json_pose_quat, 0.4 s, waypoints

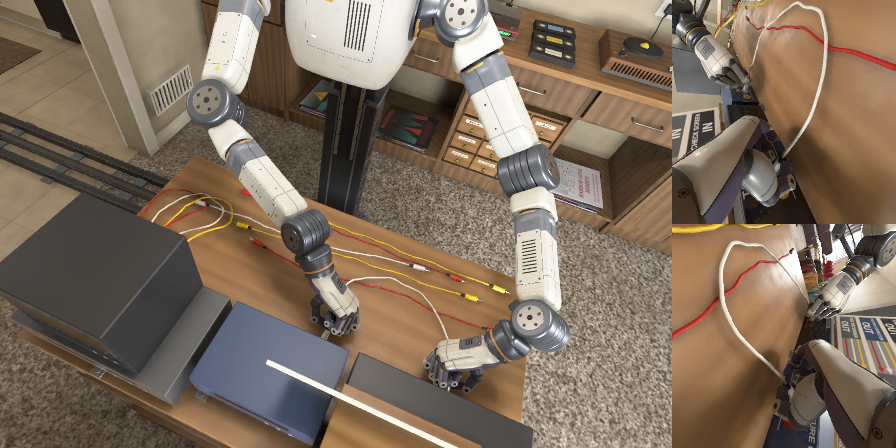R 600 202 822, 53 -1 -85, 2 100 0, 7, tips 17 32 106, 18 63 108, 7 44 72, -10 41 62, -22 39 58. L 613 452 822, 53 11 -84, 2 99 14, 5, tips 17 -32 107, 18 -62 107, 6 -43 72, -10 -40 64, -22 -39 57. Camera 900 251 1572, -60 -15 -79, -36 93 10
{"right": {"position": [0.600, 0.202, 0.822], "rotation": [0.275, 0.007, 0.961, -0.004], "gripper": 0.007, "thumb": [0.017, 0.032, 0.106], "index": [0.018, 0.063, 0.108], "middle": [0.007, 0.044, 0.072], "ring": [-0.010, 0.041, 0.062], "little": [-0.022, 0.039, 0.058]}, "left": {"position": [0.613, 0.452, 0.822], "rotation": [0.277, 0.028, 0.958, 0.067], "gripper": 0.005, "thumb": [0.017, -0.032, 0.107], "index": [0.018, -0.062, 0.107], "middle": [0.006, -0.043, 0.072], "ring": [-0.010, -0.040, 0.064], "little": [-0.022, -0.039, 0.057]}}

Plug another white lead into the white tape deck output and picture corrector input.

{"right": {"position": [0.600, 0.200, 0.821], "gripper": 0.005, "index": [0.018, 0.061, 0.108], "middle": [0.006, 0.044, 0.074], "ring": [-0.010, 0.041, 0.065], "little": [-0.021, 0.039, 0.059]}, "left": {"position": [0.613, 0.452, 0.823], "gripper": 0.004, "index": [0.018, -0.061, 0.108], "middle": [0.006, -0.043, 0.074], "ring": [-0.010, -0.040, 0.066], "little": [-0.022, -0.039, 0.059]}}
